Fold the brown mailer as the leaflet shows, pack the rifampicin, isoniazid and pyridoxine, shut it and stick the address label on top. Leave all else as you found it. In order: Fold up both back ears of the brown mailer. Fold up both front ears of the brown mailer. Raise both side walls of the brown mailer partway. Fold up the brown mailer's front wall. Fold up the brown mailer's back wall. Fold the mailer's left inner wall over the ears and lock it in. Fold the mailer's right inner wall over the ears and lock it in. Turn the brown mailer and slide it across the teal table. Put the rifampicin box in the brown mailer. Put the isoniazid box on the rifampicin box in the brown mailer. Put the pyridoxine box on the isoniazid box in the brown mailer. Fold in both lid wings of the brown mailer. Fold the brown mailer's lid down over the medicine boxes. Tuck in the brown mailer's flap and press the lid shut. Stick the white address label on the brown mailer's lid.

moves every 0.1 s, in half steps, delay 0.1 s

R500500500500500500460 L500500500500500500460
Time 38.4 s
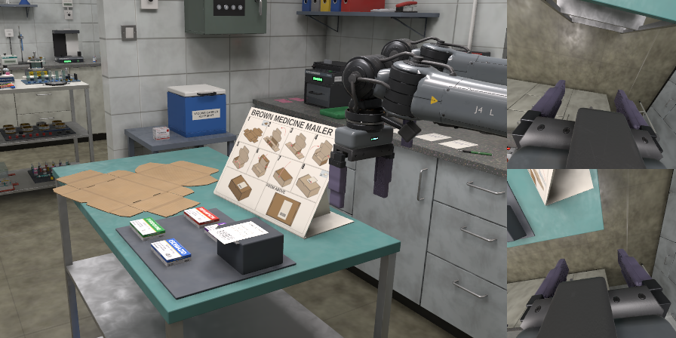C518 R580581545500600500586500552094e660537503 L545584465500600500586500552094e605537397

R510478499508500506460 L505474511505500503460
R529442498518500513460 L511436530513500509460
R552436493525498520500 L522430554520500513500
R571456487525498522460 L529448577522500512500
R587474485525498520460 L535468590520500513460
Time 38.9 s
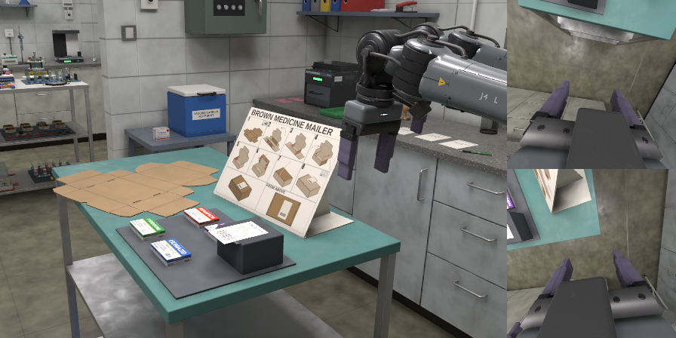C518 R593569543485597519585503553055e679542503 L551571479491598515585500552057e601537394

R592482488525498520473 L535480598520500513472
R590488488525500520500 L537488599522500510500
R590488486525500520500 L537490599522500510500
R568490489519498515500 L537488598520500511500
R532496495 L537488599520502513500
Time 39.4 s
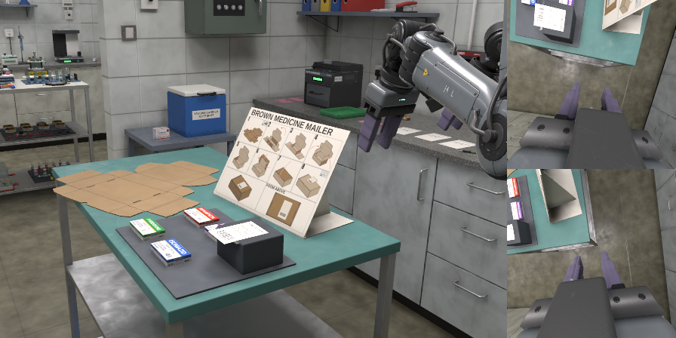C518 R614566540470588537584506555036e719535511 L560567503481593531585500552037e570539398

L524490576517500509500
L508496535
R502502499500500500500
hold
hold
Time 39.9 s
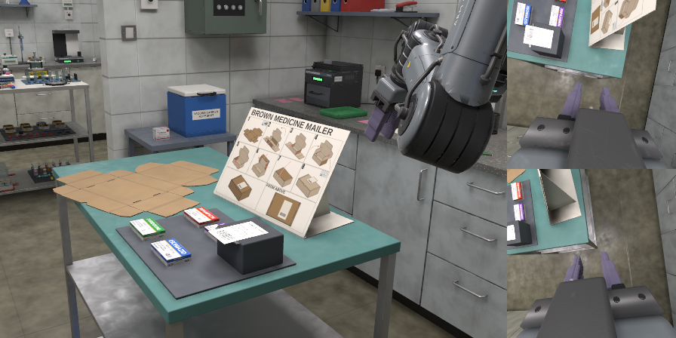C518 R615566540469587538583506555036e721534511 L563566512477590538585500552037e556538406

hold
hold
B503502498
B508505495
B514509491
B520514487
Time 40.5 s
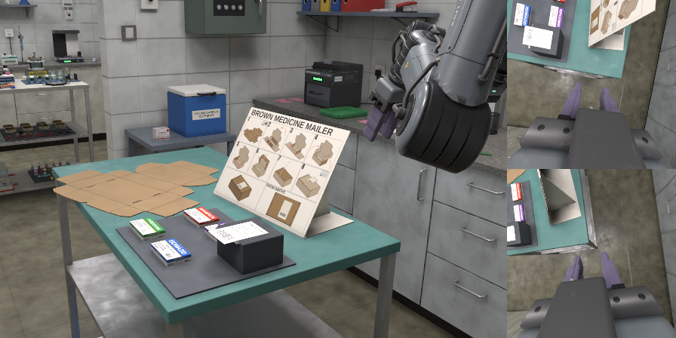C518 R613566542469587538584506554036e718534512 L561566515477590538586500551037e553538409

B526517484
B532520481
B537523477
B541526474
B544529472
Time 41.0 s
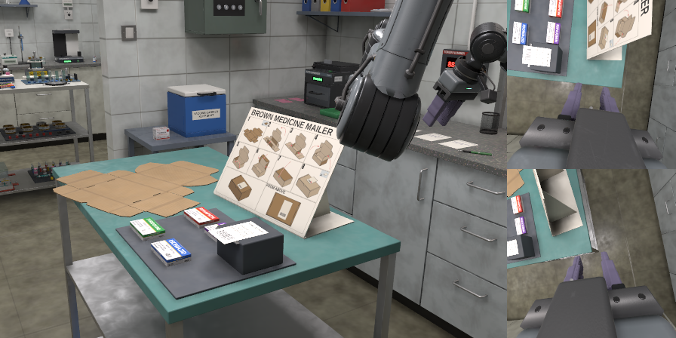C518 R603566552472587540588506548036e704534515 L549566529480590540589500545037e531538426

B548531470
B552533468
B555534466
B557535464
R500500500 B559537463
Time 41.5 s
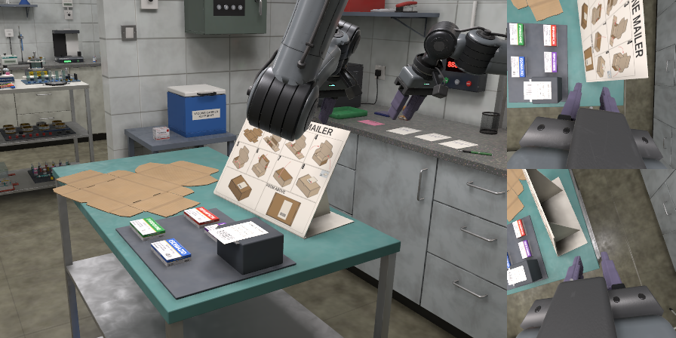C518 R585566574478587544593506535036e682534523 L529566559486590542595500532037e499538456

B560538463
B561538463
B560537463
B559537463
B558536464
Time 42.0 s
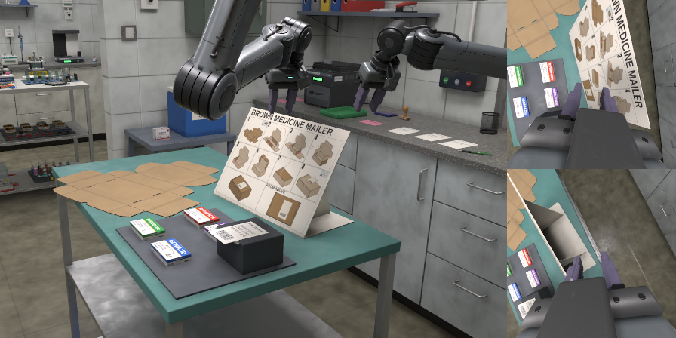C518 R571566598484587546597506523036e658534536 L513566590491590543598500520037e467538496

B556535465
B554533466
B551532469
B547530471
B543527473
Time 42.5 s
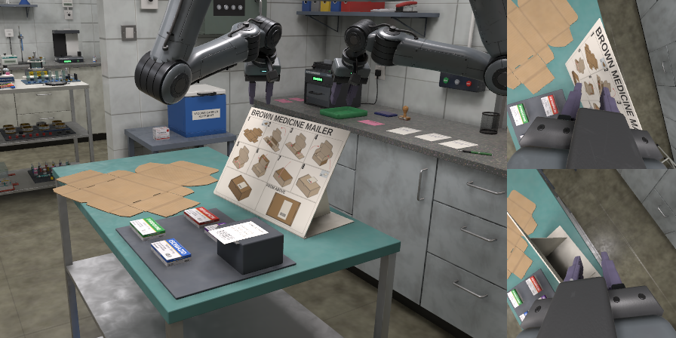C518 R559566625490587548599506509036e639534550 L501566625497590544600500506037e445538534

B538524476
B533522479
B528519482
B523515485
B518511489
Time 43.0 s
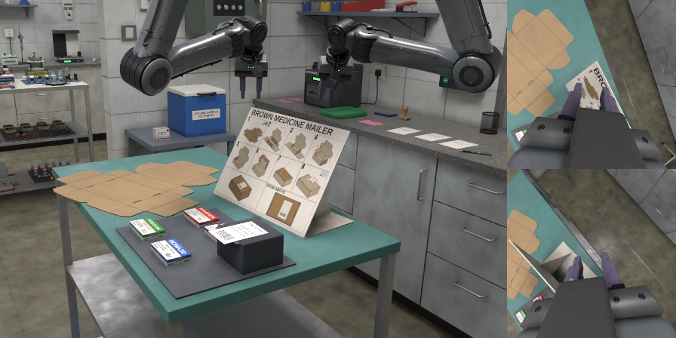C518 R555566639494587549600506502036e629534559 L497566644500590544600500499037e433538558

B512507493
B506504497
B502503498
B502506496
B505513492
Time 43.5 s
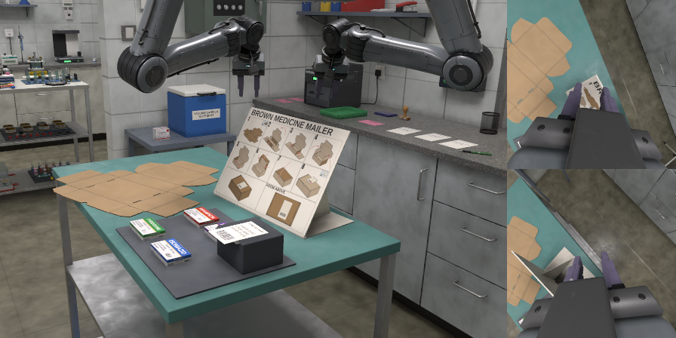C518 R554566643495587549600506499036e626534561 L496566649502590544600500496037e431538564

B509520488
B511527485
B514532481
B516537478
B519543474
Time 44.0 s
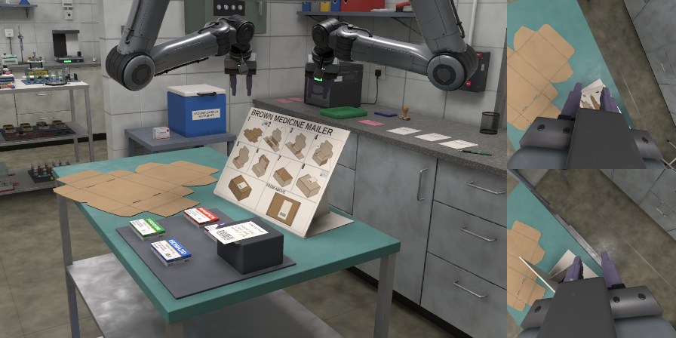C518 R544566648498587549600506493036e611534562 L487566658504590544600500490037e417538577

B521548472
B523551469
B524555467
B526558465
B527561464
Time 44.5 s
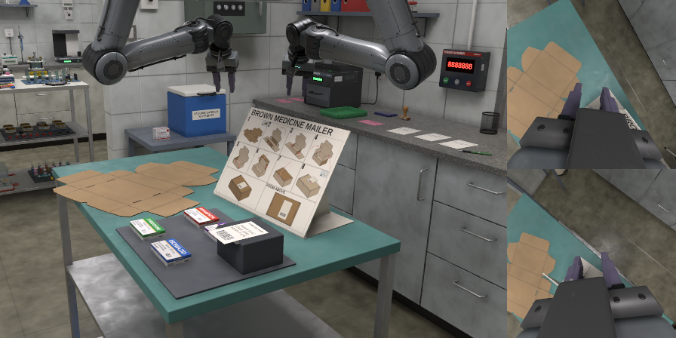C518 R528566660504587549598506481036e584534566 L472566677510590543598500478037e393538605

B528563462
B529564461
B529564461
B529564461
B529564461
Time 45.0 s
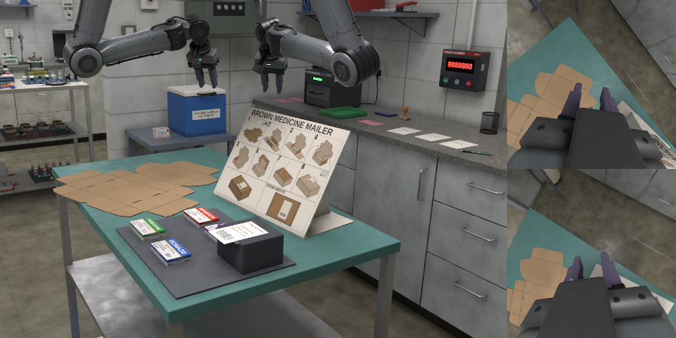C518 R512566675510587548595506468036e552534576 L459566699515590542594500465037e368538643

B528563462
B527561463
B526559465
B525556467
B523552469
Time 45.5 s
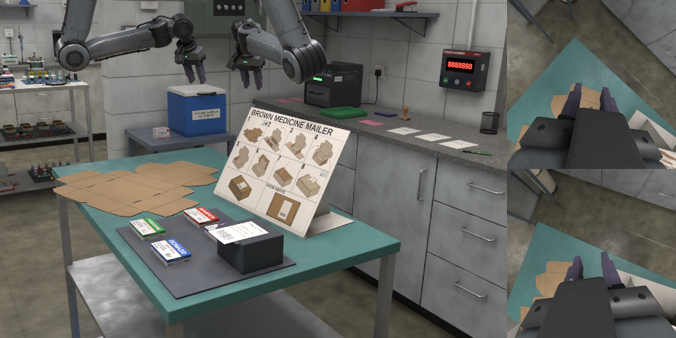C518 R497566694517587546589506455036e523534589 L448566725521590539588500452037e350538681

B521547471
B520542474
B518537477
B515532481
B512527484
